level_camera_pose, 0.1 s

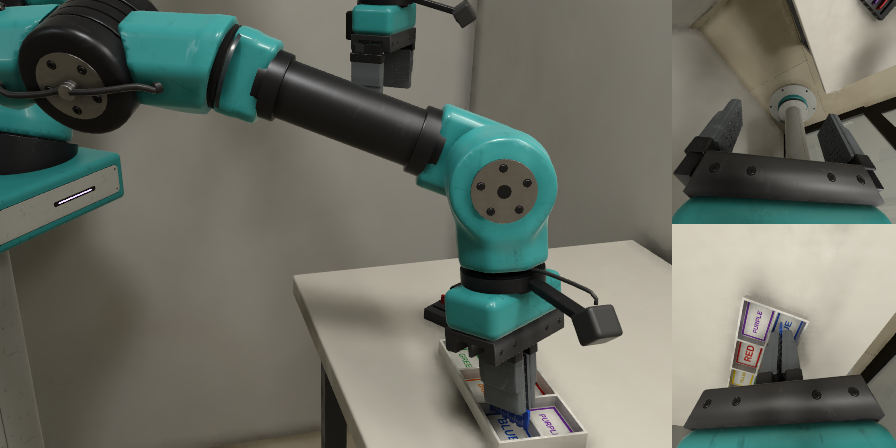R 152 375 532, 11 98 -13, -76 0 -64, 2. L 63 193 952, 0 100 0, -42 0 -91, 94. Camera 417, 0 38 93, 100 0 0
R538594383511598487424500436002 L516548488500600500458500409094

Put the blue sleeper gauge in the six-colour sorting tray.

R538596383512598487423501436000
